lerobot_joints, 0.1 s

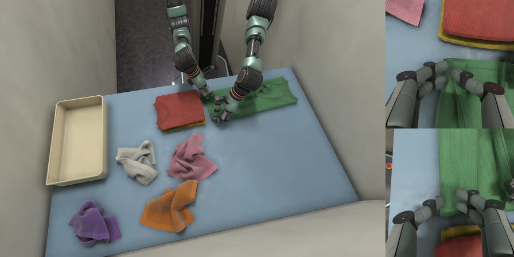R joints 24 -9 89 20 -105 -3, 551 -75 21, 10 46 -88, 97 17 20, 18, tips 0 -18 145, 12 17 147, -12 17 147. L joints 60 -18 24 14 -71 21, 683 -53 19, 14 -42 -90, -98 -17 -8, 3, tips 0 10 142, 12 -10 144, -12 -11 144. Torso joints 621. Base. Camera 1056 -192 760, -40 3 -92, 8 100 0
{"right_j1.pos": 23.7, "right_j2.pos": -8.8, "right_j3.pos": 89.3, "right_j4.pos": 19.8, "right_j5.pos": -104.5, "right_j6.pos": -3.1, "right_grip.pos": 14, "right_thumb_x.pos": 0.0, "right_thumb_y.pos": -17.9, "right_thumb_z.pos": 145.4, "right_index_x.pos": 11.5, "right_index_y.pos": 17.3, "right_index_z.pos": 147.2, "right_middle_x.pos": -11.5, "right_middle_y.pos": 17.0, "right_middle_z.pos": 147.0, "left_j1.pos": 60.2, "left_j2.pos": -18.0, "left_j3.pos": 23.9, "left_j4.pos": 13.7, "left_j5.pos": -70.7, "left_j6.pos": 20.6, "left_grip.pos": 3, "left_thumb_x.pos": 0.0, "left_thumb_y.pos": 9.9, "left_thumb_z.pos": 141.6, "left_index_x.pos": 11.5, "left_index_y.pos": -10.4, "left_index_z.pos": 143.9, "left_middle_x.pos": -11.5, "left_middle_y.pos": -10.7, "left_middle_z.pos": 143.9, "t1.pos": 621.0, "forward.pos": 0.0, "left.pos": 0.0, "turn_left.pos": 0.0}

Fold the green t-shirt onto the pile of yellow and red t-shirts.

{"right_j1.pos": 24.0, "right_j2.pos": -8.7, "right_j3.pos": 88.2, "right_j4.pos": 19.7, "right_j5.pos": -103.7, "right_j6.pos": -3.4, "right_grip.pos": 7, "right_thumb_x.pos": 0.0, "right_thumb_y.pos": -13.0, "right_thumb_z.pos": 145.4, "right_index_x.pos": 11.5, "right_index_y.pos": 11.3, "right_index_z.pos": 146.1, "right_middle_x.pos": -11.5, "right_middle_y.pos": 11.0, "right_middle_z.pos": 145.9, "left_j1.pos": 58.8, "left_j2.pos": -18.2, "left_j3.pos": 26.3, "left_j4.pos": 13.1, "left_j5.pos": -71.7, "left_j6.pos": 20.9, "left_grip.pos": 0, "left_thumb_x.pos": 0.0, "left_thumb_y.pos": -10.4, "left_thumb_z.pos": 130.6, "left_index_x.pos": 11.5, "left_index_y.pos": 6.1, "left_index_z.pos": 136.8, "left_middle_x.pos": -11.5, "left_middle_y.pos": 7.1, "left_middle_z.pos": 136.6, "t1.pos": 620.7, "forward.pos": 0.0, "left.pos": 0.0, "turn_left.pos": 0.0}
